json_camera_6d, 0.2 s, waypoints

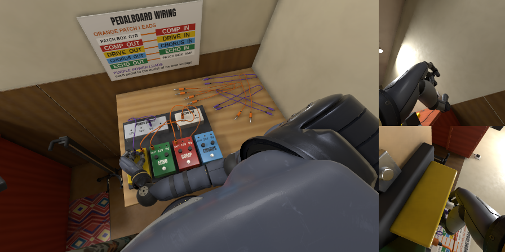R -227 107 713, 7 -64 77, -100 -7 4, 0, tips 15 38 106, 18 59 110, 6 45 62, -10 43 55, -22 42 50. L -505 15 340, -50 -36 79, 29 78 55, 33, tips 16 -14 110, 15 -80 110, 6 -43 74, -10 -40 66, -21 -39 60. Base. Head -35 60. Camera 740, 0 -49 -87
{"right": {"position": [-0.227, 0.107, 0.713], "rotation": [-0.031, 0.768, 0.639, -0.997, -0.070, 0.036], "gripper": 0.000, "thumb": [0.015, 0.038, 0.106], "index": [0.018, 0.059, 0.110], "middle": [0.006, 0.045, 0.062], "ring": [-0.010, 0.043, 0.055], "little": [-0.022, 0.042, 0.050]}, "left": {"position": [-0.505, 0.015, 0.340], "rotation": [0.818, -0.502, 0.282, 0.293, 0.784, 0.547], "gripper": 0.033, "thumb": [0.016, -0.014, 0.110], "index": [0.015, -0.080, 0.110], "middle": [0.006, -0.043, 0.074], "ring": [-0.010, -0.040, 0.066], "little": [-0.021, -0.039, 0.060]}, "base": [0.000, 0.000, 0.000], "head": [-0.615, 1.055]}

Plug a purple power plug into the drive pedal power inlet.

{"right": {"position": [-0.225, 0.107, 0.711], "rotation": [-0.030, 0.766, 0.642, -0.997, -0.069, 0.036], "gripper": 0.003, "thumb": [0.014, 0.034, 0.106], "index": [0.018, 0.061, 0.109], "middle": [0.006, 0.045, 0.063], "ring": [-0.011, 0.043, 0.055], "little": [-0.022, 0.042, 0.050]}, "left": {"position": [-0.503, 0.015, 0.338], "rotation": [0.818, -0.501, 0.283, 0.291, 0.784, 0.548], "gripper": 0.033, "thumb": [0.016, -0.014, 0.110], "index": [0.015, -0.081, 0.110], "middle": [0.006, -0.043, 0.074], "ring": [-0.010, -0.040, 0.065], "little": [-0.021, -0.039, 0.060]}, "base": [0.000, 0.000, 0.000], "head": [-0.615, 1.055]}
